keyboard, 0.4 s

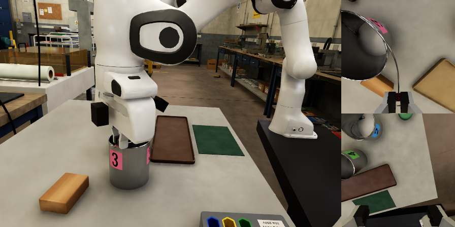R -36 85 1046, 0 100 0, 34 0 94, 80. L -91 214 439, 0 100 0, 58 0 -81, 6. Camera 364, 2 32 95, 100 -6 0

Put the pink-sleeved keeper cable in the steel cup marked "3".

R> s1 L> a15 f9 w43 e29 x6
